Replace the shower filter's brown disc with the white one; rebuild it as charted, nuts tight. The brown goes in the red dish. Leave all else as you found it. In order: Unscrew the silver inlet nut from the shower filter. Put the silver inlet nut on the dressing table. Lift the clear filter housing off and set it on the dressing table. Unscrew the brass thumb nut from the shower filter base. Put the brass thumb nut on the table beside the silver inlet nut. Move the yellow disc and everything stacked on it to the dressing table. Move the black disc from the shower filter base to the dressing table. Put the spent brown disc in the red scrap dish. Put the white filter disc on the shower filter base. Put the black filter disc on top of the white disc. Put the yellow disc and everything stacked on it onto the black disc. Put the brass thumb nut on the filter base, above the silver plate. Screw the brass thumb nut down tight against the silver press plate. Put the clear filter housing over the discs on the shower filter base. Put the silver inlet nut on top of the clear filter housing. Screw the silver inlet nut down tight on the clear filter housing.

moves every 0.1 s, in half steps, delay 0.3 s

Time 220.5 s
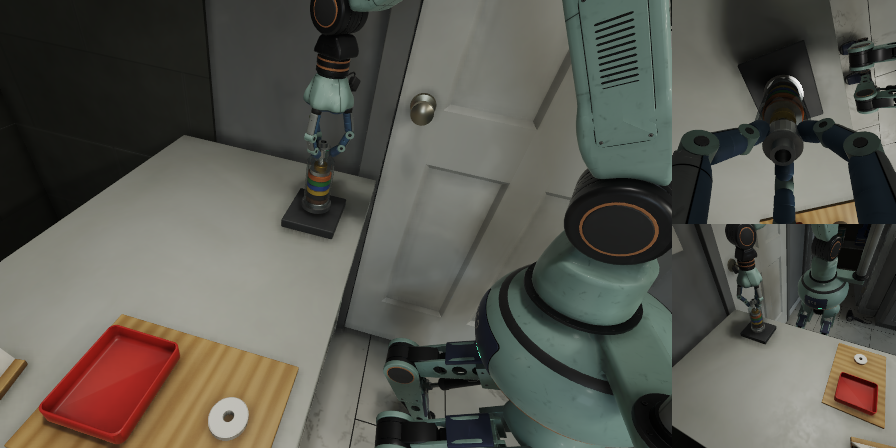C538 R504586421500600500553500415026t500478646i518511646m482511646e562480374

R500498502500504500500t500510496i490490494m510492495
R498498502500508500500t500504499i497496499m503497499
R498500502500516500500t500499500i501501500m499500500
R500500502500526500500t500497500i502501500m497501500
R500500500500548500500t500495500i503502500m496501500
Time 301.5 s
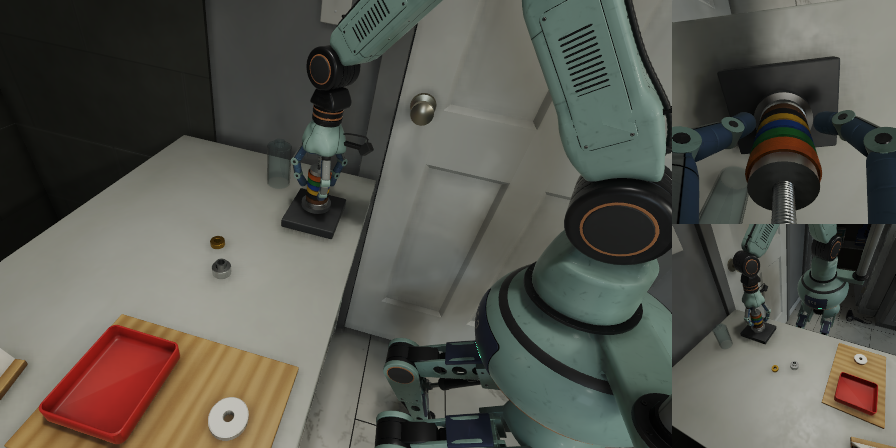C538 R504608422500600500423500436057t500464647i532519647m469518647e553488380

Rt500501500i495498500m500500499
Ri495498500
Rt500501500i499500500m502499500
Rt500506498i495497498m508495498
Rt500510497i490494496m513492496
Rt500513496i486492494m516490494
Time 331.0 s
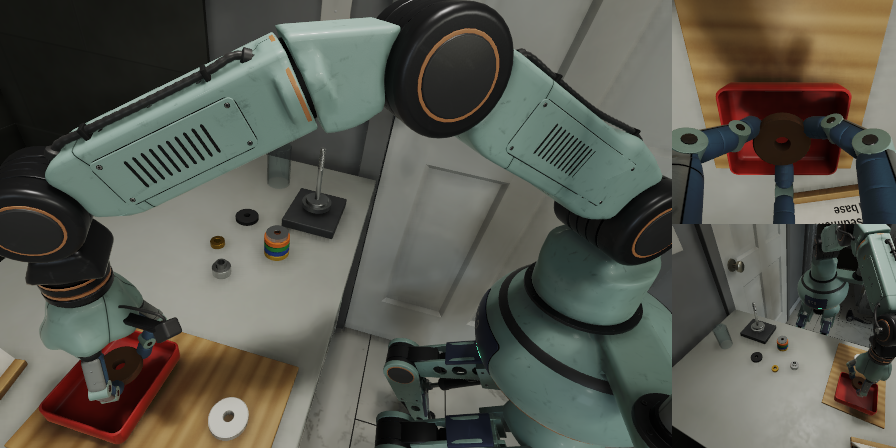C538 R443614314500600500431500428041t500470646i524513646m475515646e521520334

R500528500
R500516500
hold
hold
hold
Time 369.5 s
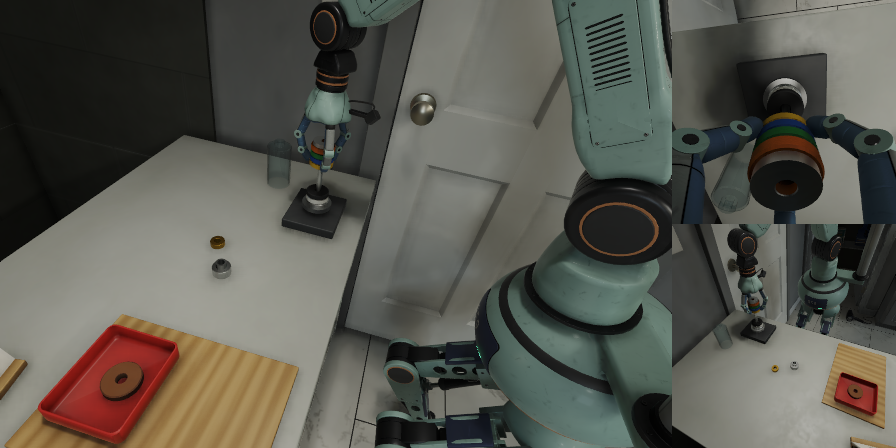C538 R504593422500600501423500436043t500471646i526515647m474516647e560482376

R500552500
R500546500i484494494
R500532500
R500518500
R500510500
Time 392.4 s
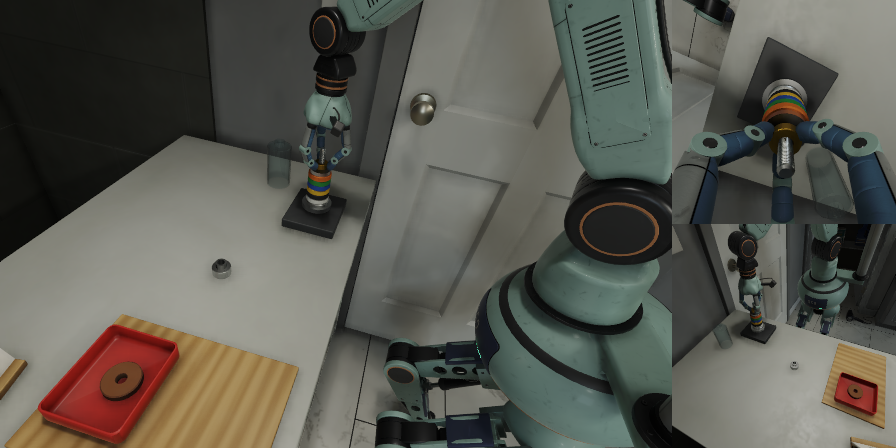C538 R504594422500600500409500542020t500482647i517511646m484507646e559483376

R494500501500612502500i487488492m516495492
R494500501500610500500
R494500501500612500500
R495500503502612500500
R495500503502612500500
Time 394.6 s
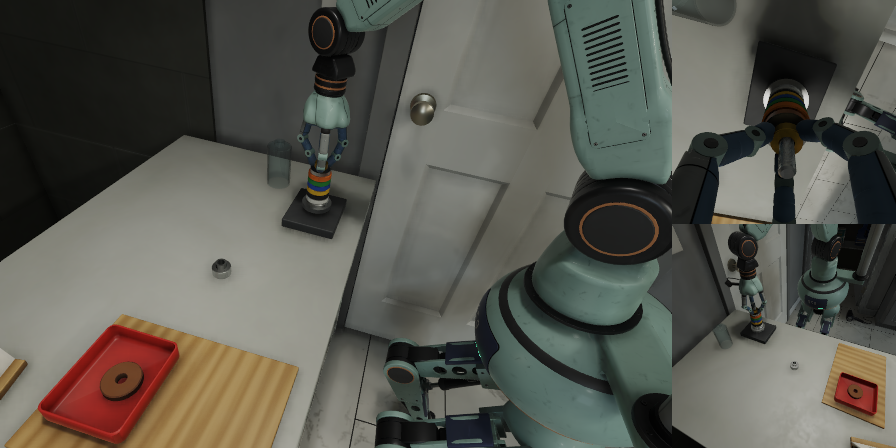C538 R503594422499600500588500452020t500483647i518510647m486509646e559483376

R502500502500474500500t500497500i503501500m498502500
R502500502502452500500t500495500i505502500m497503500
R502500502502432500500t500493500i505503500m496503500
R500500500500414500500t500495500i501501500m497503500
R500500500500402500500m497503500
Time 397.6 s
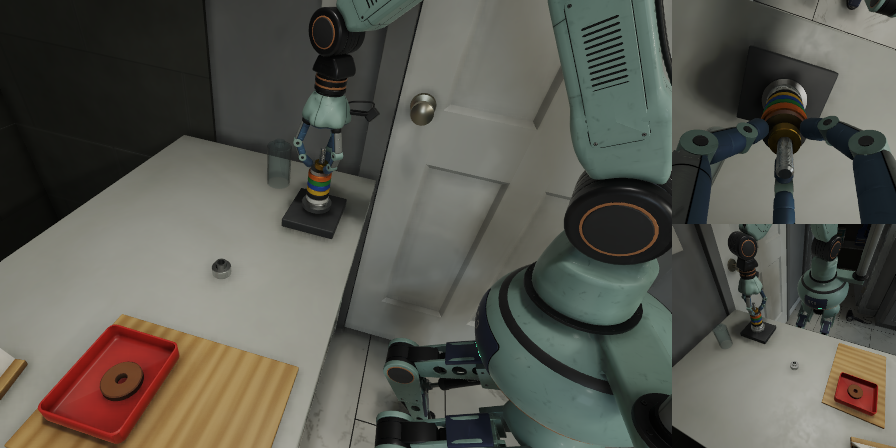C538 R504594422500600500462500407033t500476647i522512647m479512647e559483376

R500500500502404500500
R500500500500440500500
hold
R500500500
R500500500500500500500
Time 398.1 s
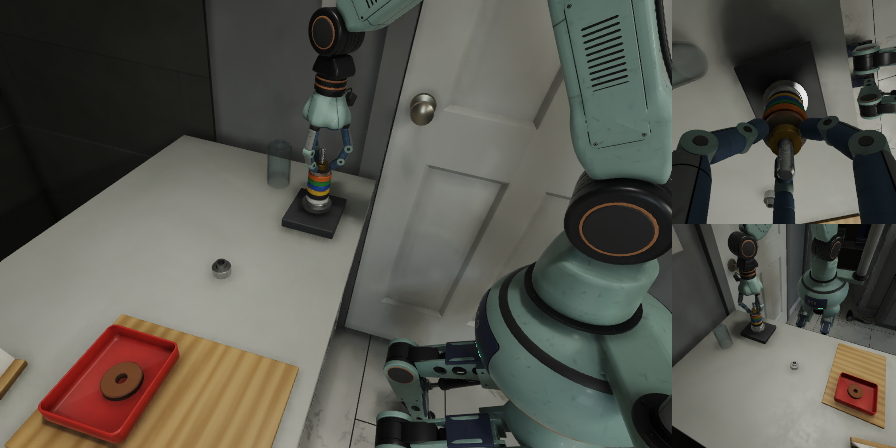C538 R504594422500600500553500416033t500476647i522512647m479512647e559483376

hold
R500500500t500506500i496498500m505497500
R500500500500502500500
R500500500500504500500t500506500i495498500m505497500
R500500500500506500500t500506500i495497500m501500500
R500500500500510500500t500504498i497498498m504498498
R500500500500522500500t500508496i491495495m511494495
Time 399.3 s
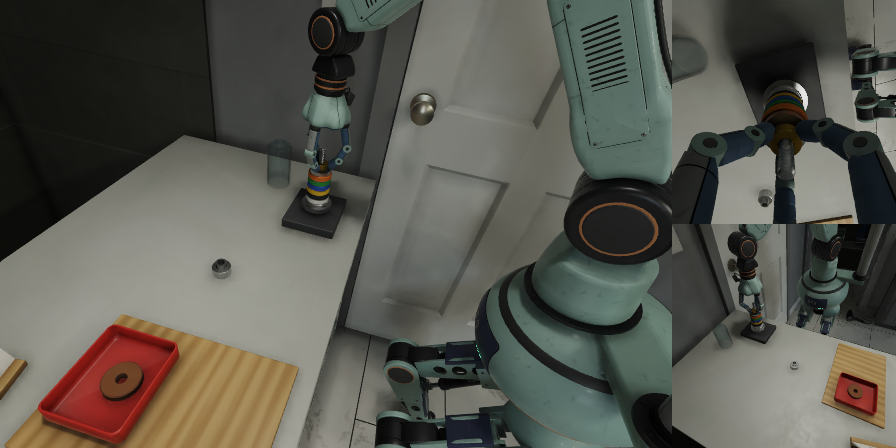C538 R503594422500600500547500412022t500483647i518510646m484510647e559483376

R500498498500610500500t500510495i487495494
R500498498500612500500t500511495i485494493m513491493
R500498498498612500500t500513494i484493492m515490492
R500498498498610500500i483493492m515489491
R498498500500612500500t500514493i484493492
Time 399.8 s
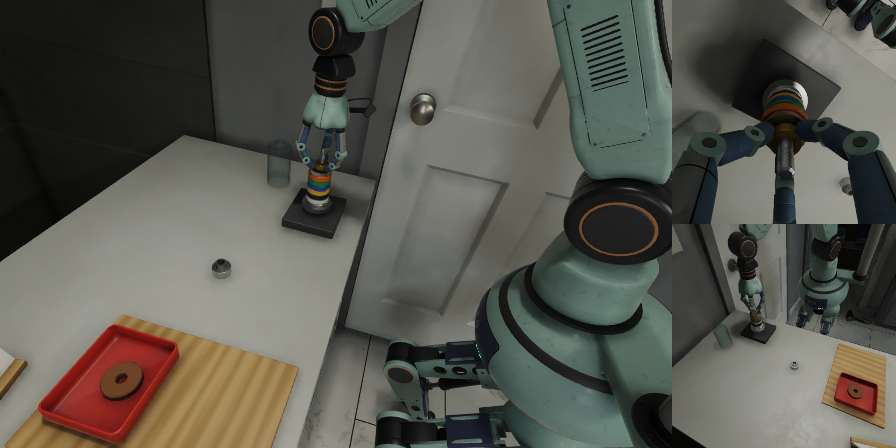C538 R504594422500600500467500406022t500482647i518509646m484510646e559483376

R498498498500612500500
R498498498500612500500
R498498500500610500500
R498498500500610502500
R498498500500612502500
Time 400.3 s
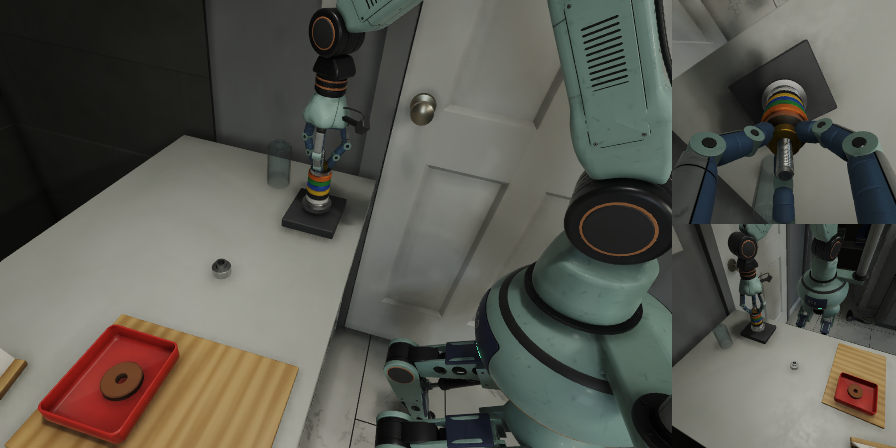C538 R504594422500600500402500482021t500482647i517509646m483509646e559483376

R498498500498612500500
R498498500498612500500
R498498500500610500500
R498498500500610500500
R498498500500612500500
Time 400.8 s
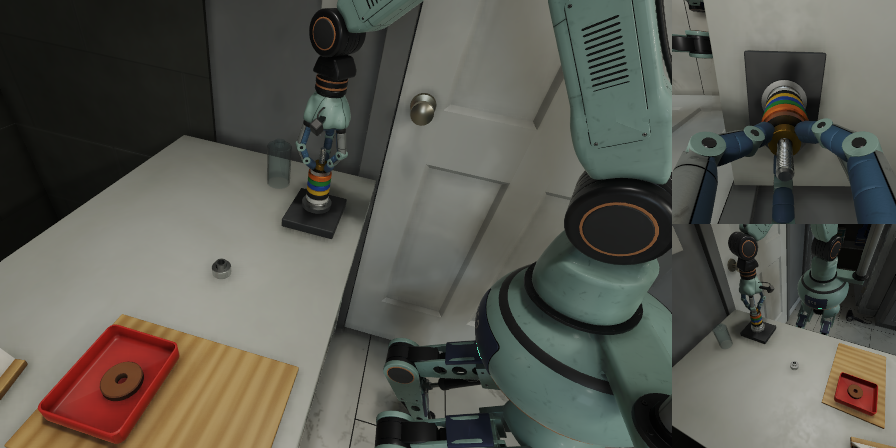C538 R504594422500600500434500575021t500482647i517510646m483509646e559483376

R498498502500612500500
R498498502500612500500i485492492m517491491
R498498502500612500500
R498498502502614500500
R498498502502612500500
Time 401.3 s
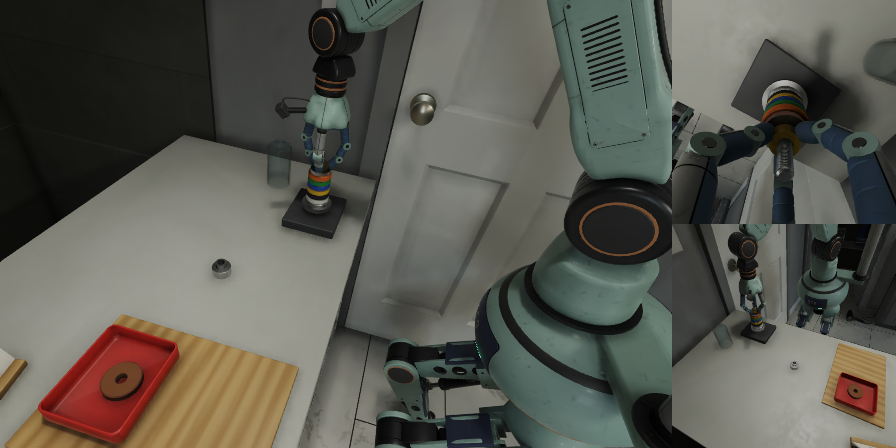C538 R504594422500600500531500595021t500482646i517510646m483509646e558483377

R500498502500610502500
R500498502500612502500
R500498500500612500500
R500498500500604500500t500513494m515489491
R500498500500564500500
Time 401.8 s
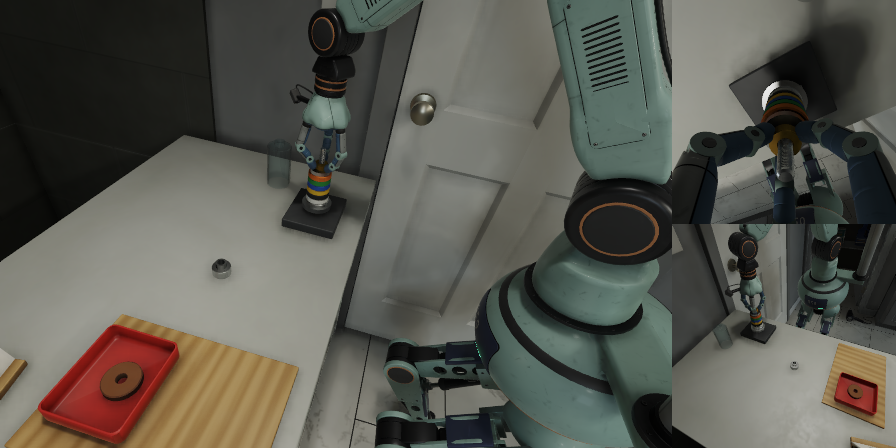C538 R504594422500600500598500522021t500483646i517510646m484510646e559483376

R500498500500524500500t500509496i489495495m510491494
hold
Rt500510496i488495495m511491494
Rm510492495
hold
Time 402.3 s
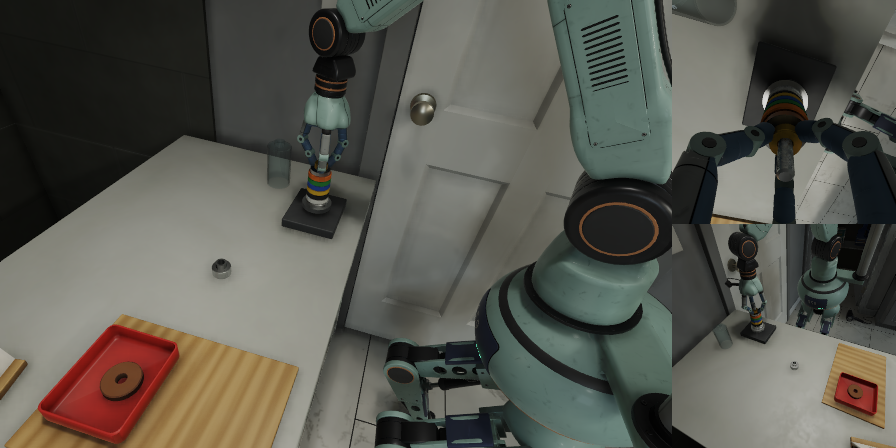C538 R504594422500600500588500453021t500483646i518510646m484510646e559483376

R502498500
hold
hold
R500496500500498500500t500507497i491496496m509494496
R500496500500496500500t500502499i497499499m503498499
R502498500500486500500t500499500i501500500m499501500
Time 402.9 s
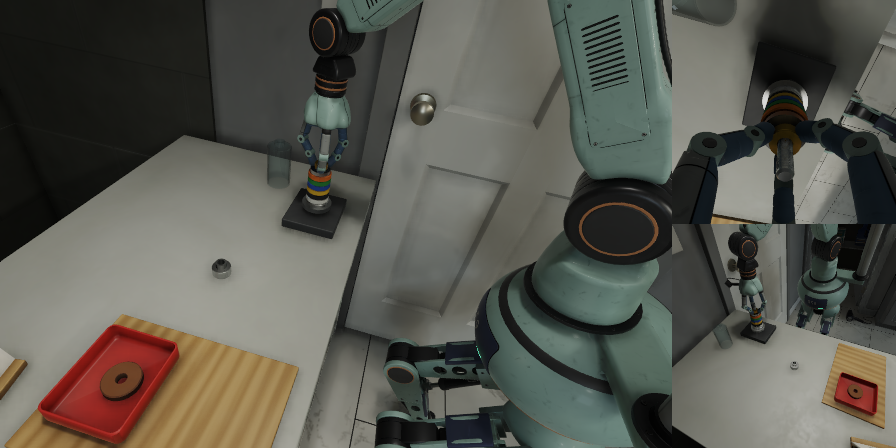C538 R504594422500600500588500453022t500482647i517510646m483509647e559483376

R502498500500474500500t500497500i503501500m497502500
R500498500500454500500t500495500i504502500m496503500
R500498500500434500500i504502500
R500500500500414500500t500497500i501501500m498501500
R500500500502402500500
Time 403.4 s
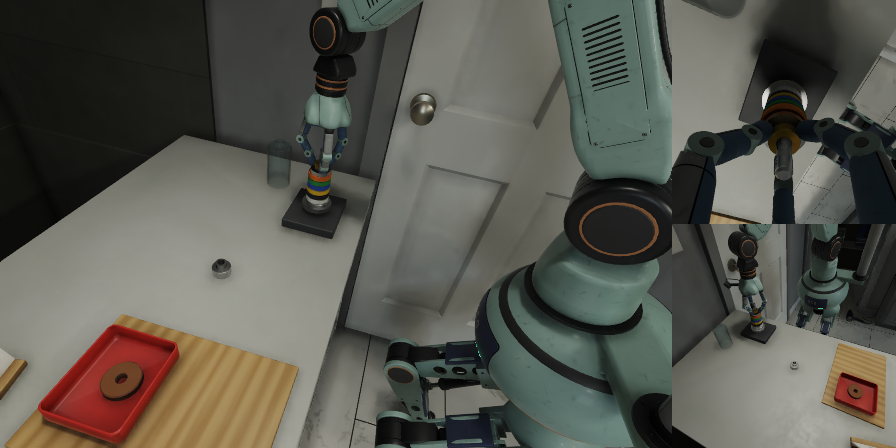C538 R504594422500600500594500467027t500479647i519511647m481511647e559483376

R500500500502396500500
R500500500500396500500
R500500500500396500500
R500500500500398500500
R500500498500396500500
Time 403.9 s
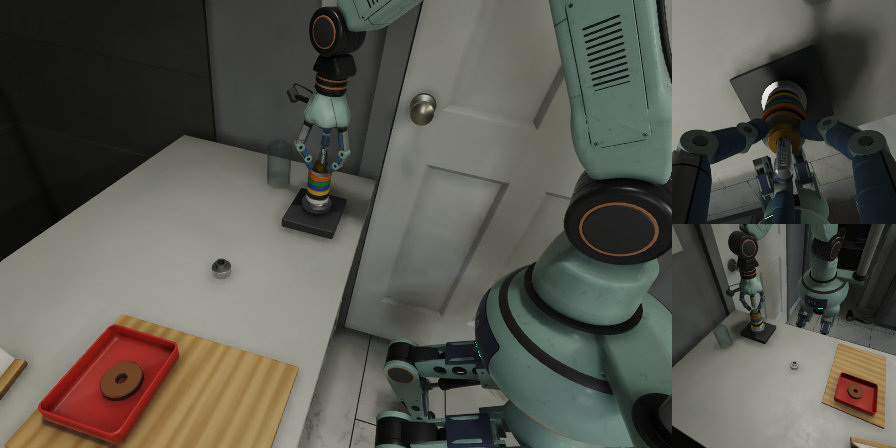C538 R504594422500600500587500550033t500476647i521512647m479512647e559482376

R500500500500396500500
R500500500500394500500
R500500500500396500500
R500500500500396500500
R500500500500396500500
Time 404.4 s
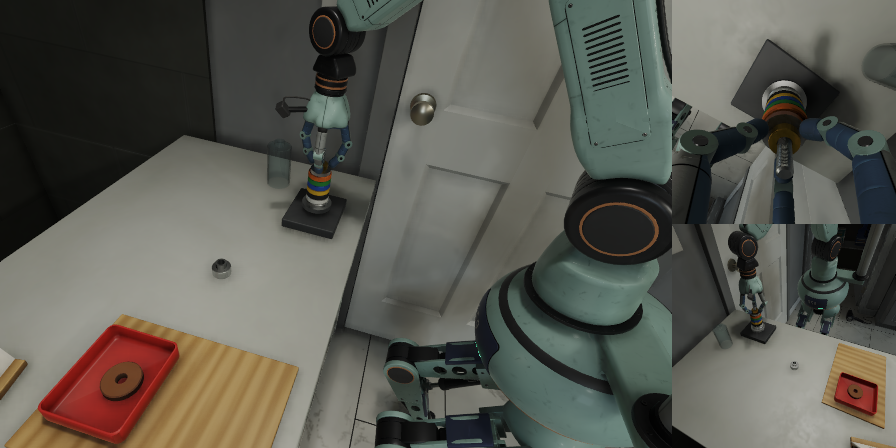C538 R504594422500600500508500600033t500476647i521512647m479512647e559483376

R500500500500396500500
R500500500500396500500
R500500500502394500500
R500500500502396500500
R500500500500394500500
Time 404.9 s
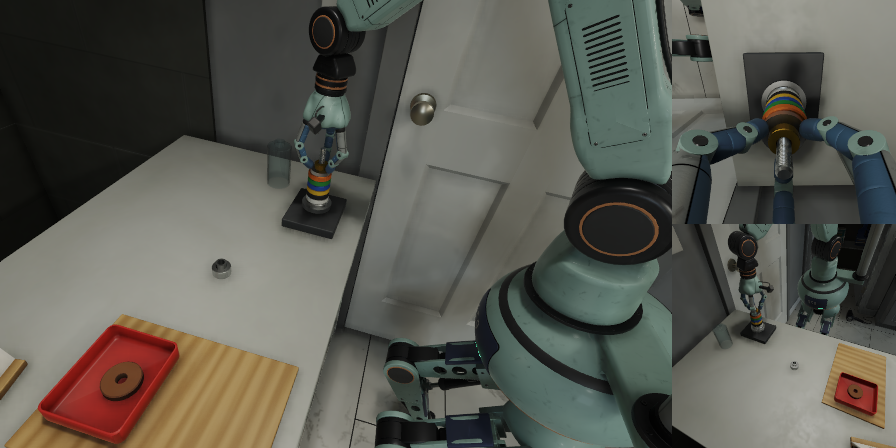C538 R504594422500600500422500563033t500476647i521512647m479512647e559483376

R500500500500396500500
R500500500500396500500
R500500500500396500500
R500500500500394500500
R500500500500394500500
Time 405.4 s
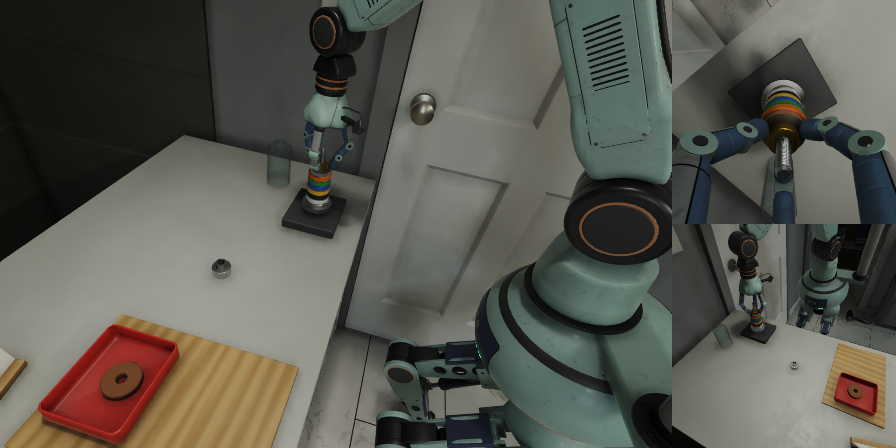C538 R504594422500600500404500471033t500476647i521512647m479512647e559482376

R500500500502394500500
R500500500502398500500
R500498500500396500500
R500500500500394500500
R500500500500396500500
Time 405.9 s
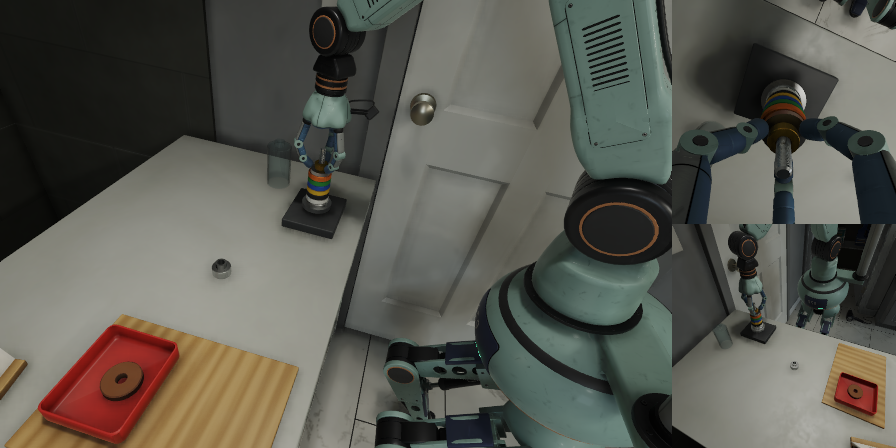C538 R504594422500600500470500404033t500476647i521512647m479512647e559483376

R500500500500402500500
R500500500500440500500
R500500500502478500500
hold
R500500500500500500500
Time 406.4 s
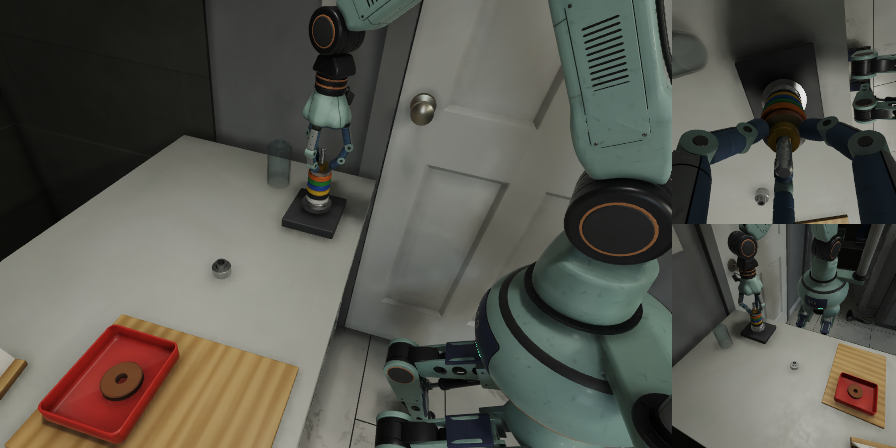C538 R504594422500600500558500418033t500476647i521512647m479512647e559483376

hold
Rt500506500i496497500m505497500
R500500500500502500500
R500500500500504500500t500506500i496497500m505497500
R500500500500506500500t500501499i495498500m506497499
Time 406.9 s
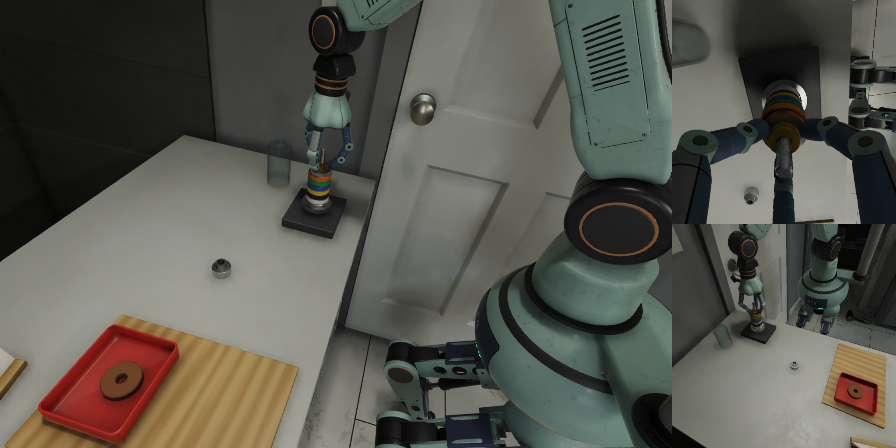C538 R504594422500600500561500421032t500476647i521512647m479512647e559483376

R500500500500510500500t500503499i498499499m502499499
R500500500500522500500t500508496i492496496m508496496
R500500500500534500500t500513495i486493493m513492493
R500500500500552500500t500515493i482491490m517489490
R500500498500570500500
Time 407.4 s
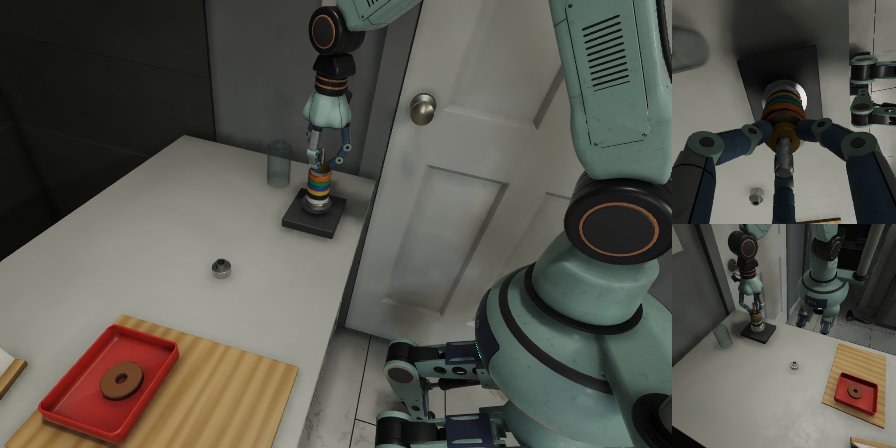C538 R504594422500600500555500417024t500480647i518510647m483510647e559483376

R500500498500588500500i483492491
R500498498500602500500
R500498500498610500500
R500500500498612502500
R500500500500612500500
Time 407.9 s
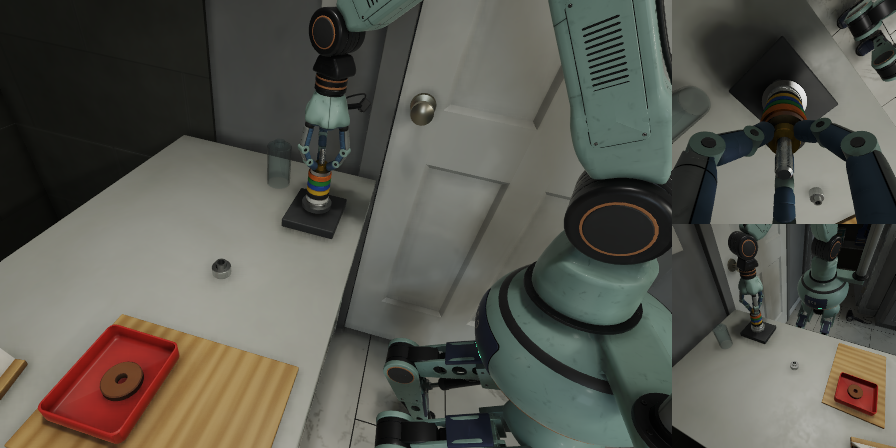C538 R504594422500600500496500400021t500482647i517508646m484510647e559483376

R500498498500610500500
R498498500500610500500
R500500500498612500500
R500500500498612500500i483494491m516489490
R498500500500610500500
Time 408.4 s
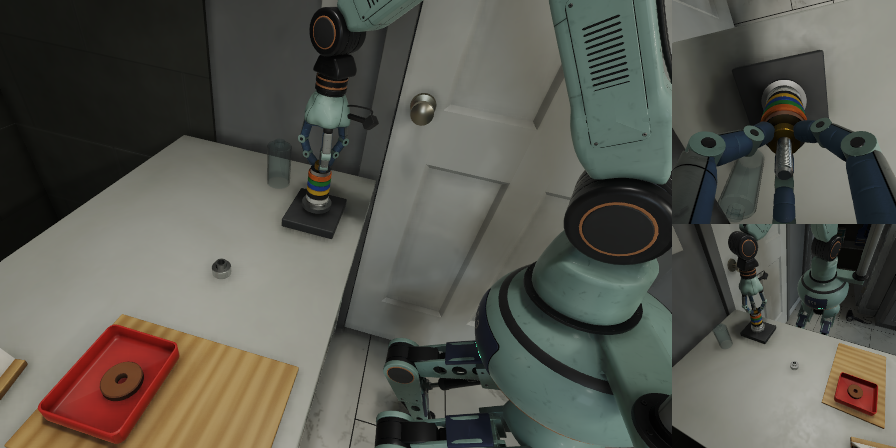C538 R504594422500600500412500452021t500482647i517508646m484509647e559482376

R498498500500612500500
R500498500500612500500
R500500500500612500500
R500500500500612500500
R500500502500612502500
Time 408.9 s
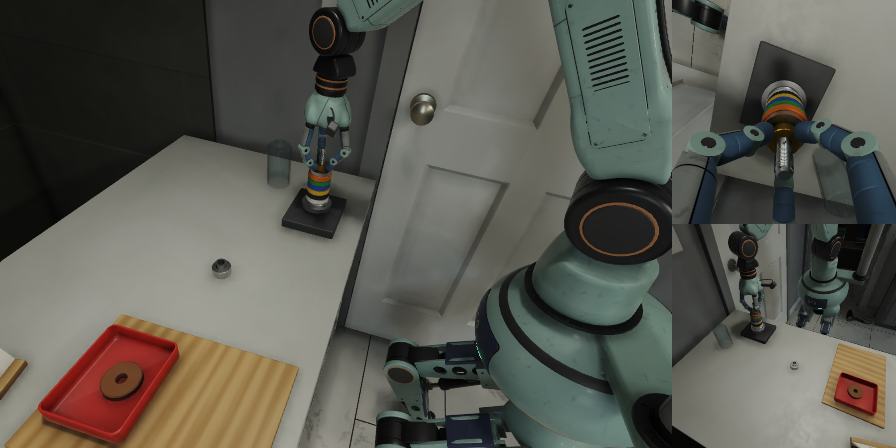C538 R504594422500600500414500551021t500482647i516509646m484509647e559483376

R500500502500612502500
R500498500500612500500
R500500500498612500500
R500500500500612500500
R500498500500612500500
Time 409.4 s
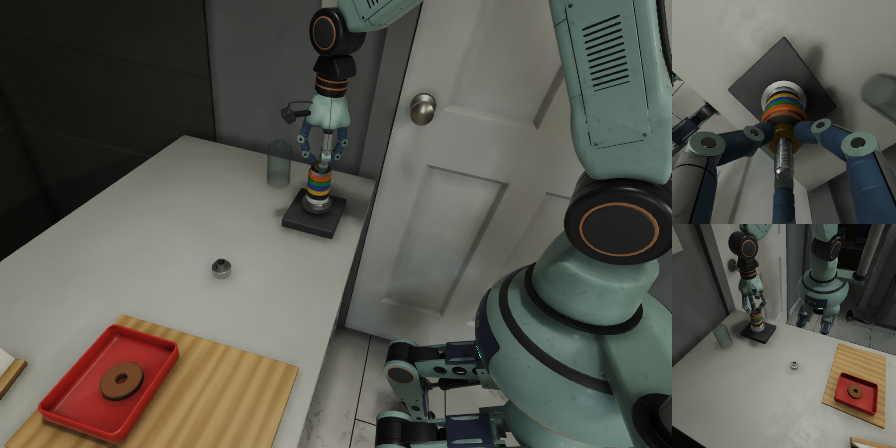C538 R504594422500600500501500600021t500482647i516509646m484509646e559483376

R500500500500610500500
R500500500500612500500
R500498500500610500500
R500500500500612500500
R500500500500612500500
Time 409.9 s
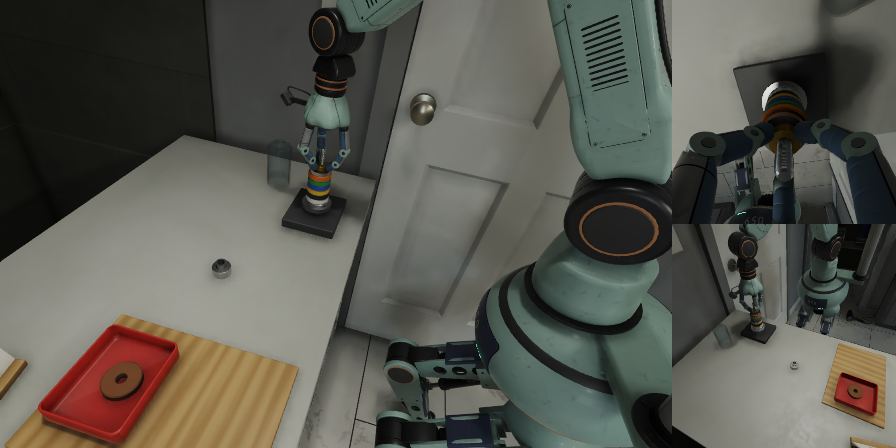C538 R504594422500600500586500551021t500482646i516509646m484509646e559483376

R500500500500604500500
R500500500500566500500t500513494m516488490
hold
Rt500511495i485495493m514489492
Rt500509497i488496495m511491494
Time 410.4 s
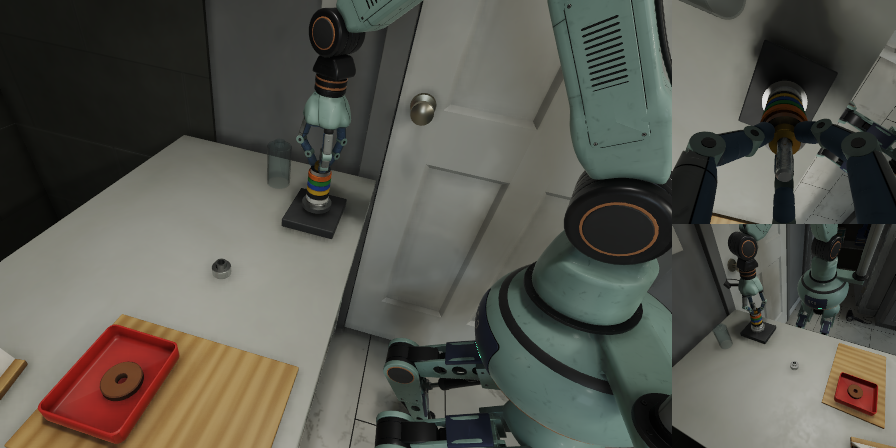C538 R504594422500600500590500457021t500482646i516509646m484509646e559483376

hold
Rt500509496m512491493
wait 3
Rt500505498i494498497m506495497
R500502498500496500500t500500501i499500500m500500501
R500502498500486500500t500498500i502501500m498501500
R500500498500472500500t500496500i503502500m496502500
R500502500500452500500t500496499i504502499m496503499
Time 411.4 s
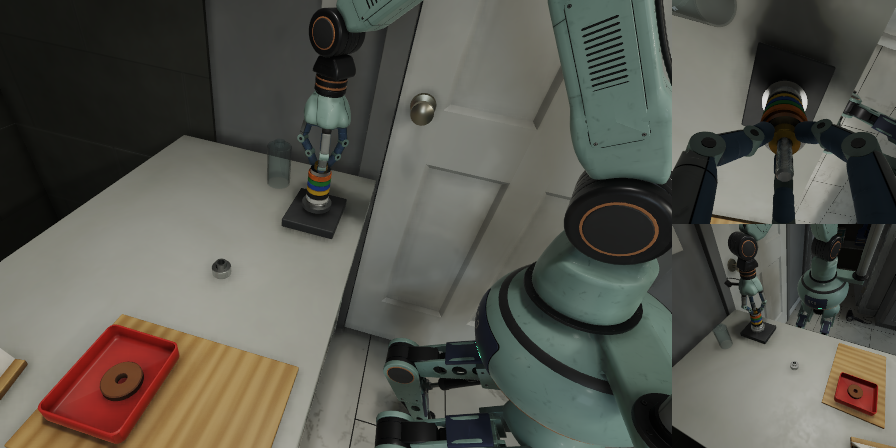C538 R504594422500600500589500454022t500482647i517510646m483509647e559483376

R500500500500434500500i503502500m497502500
R500500500500416500500t500498500i501501500
R500500500500402500500
R500500500500396500500t500499500
R500500500500396500500
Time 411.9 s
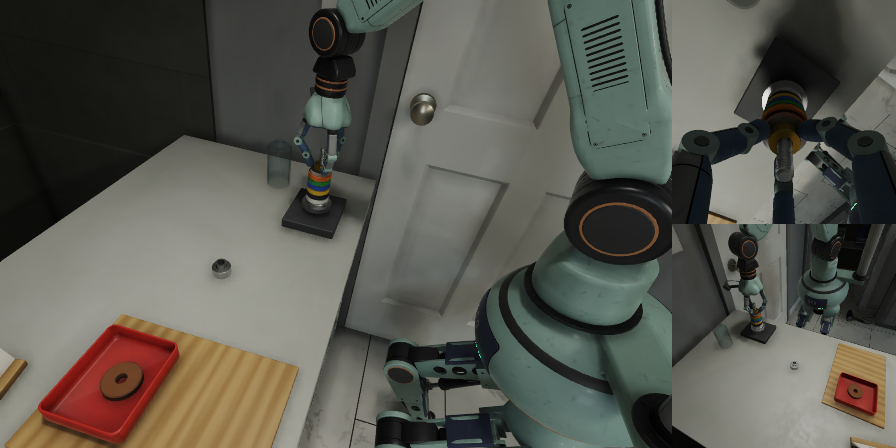C538 R504594422500600500599500486031t500477647i521512646m479512646e559483376

R500500500500394500500i501500501
R500500500500396500500
R500500500500398500500
R500500500500396500500
R500500500500396502500
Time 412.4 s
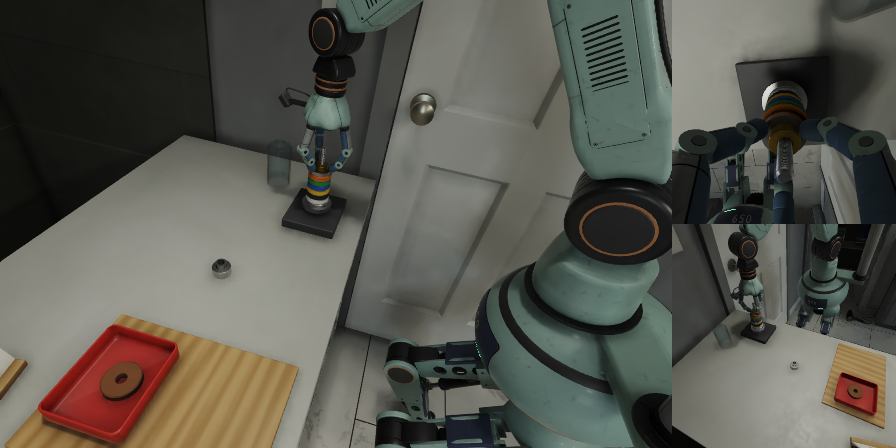C538 R504594422500600500568500573033t500475647i521513646m479512647e559483376

R500500502500396502500
R500500502502396500500
R500500500502396500500
R500500498500396500500
R500500500500394500500
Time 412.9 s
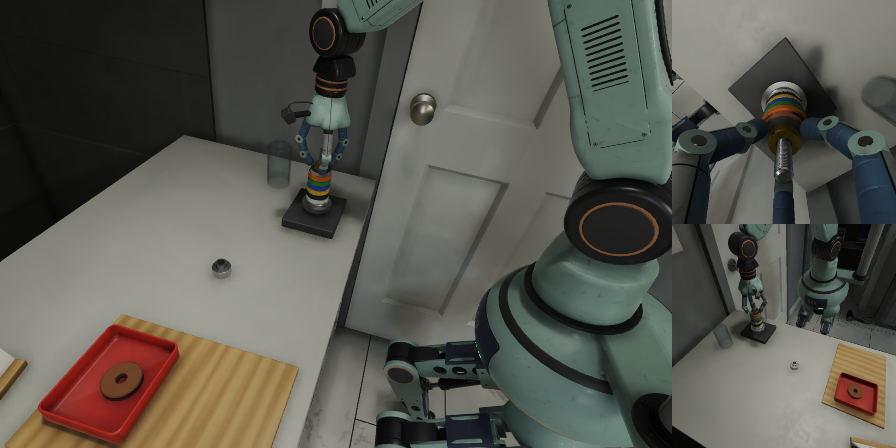C538 R504594422500600500479500598033t500475647i522513647m479512647e559483376

R500500502500396500500
R500500500500396500500
R500500500502396500500
R500500500502394500500
R500500500500396500500
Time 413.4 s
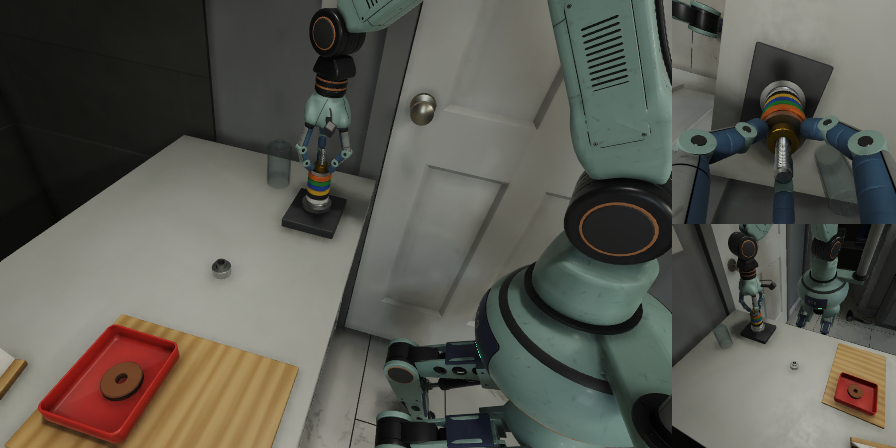C538 R504594422500600500407500537033t500475647i522513647m479512647e559483376

R500500500500396500500
R500500500502394500500
R500498500502396500500
R500498500500396500500
R500500500500398500500
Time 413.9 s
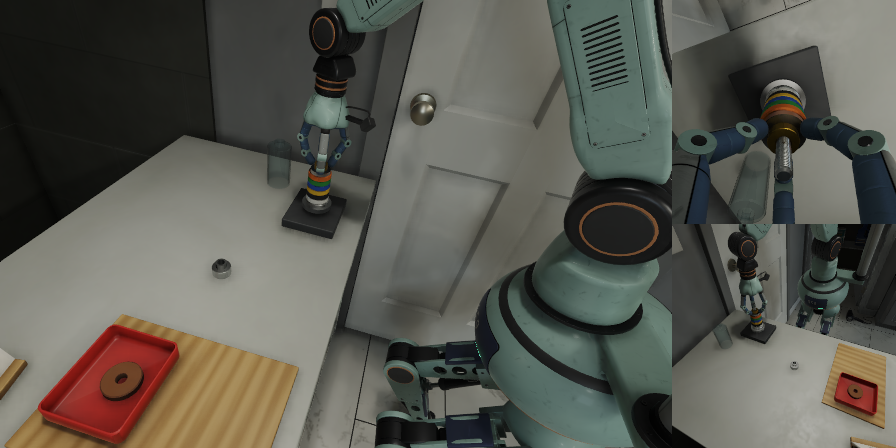C538 R504594422500600500417499444033t500475647i522513647m479512647e559483377

R500502500502396500500
R500500500502394500500
R500500500500396500500
R500500500500404500500
R500500500500440500500
